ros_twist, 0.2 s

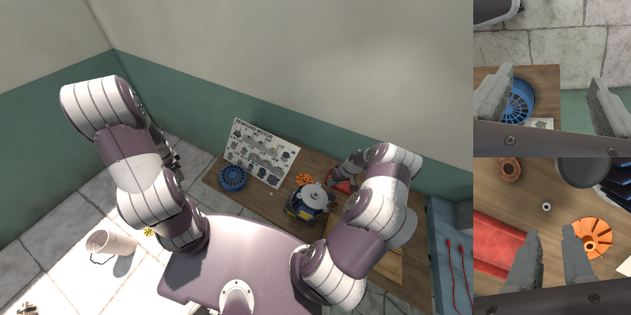R 498 -367 155, -1 1 -100, -37 93 1, 24. L 270 378 297, 1 0 -100, 47 88 0, 80. Base. Camera 12 19 914, 55 16 -82, 27 -96 0

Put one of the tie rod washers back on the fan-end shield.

right_twist: {linear: {x: 0.031, y: -0.030, z: -0.256}, angular: {x: -0.01, y: -0.01, z: 0.92}}
right_gripper: {position: 0.024}
left_twist: {linear: {x: -0.001, y: -0.002, z: 0.001}, angular: {x: 0.00, y: 0.00, z: 0.00}}
left_gripper: {position: 0.080}
cmd_vel: {linear: {x: 0.000, y: 0.000}, angular: {z: 0.00}}
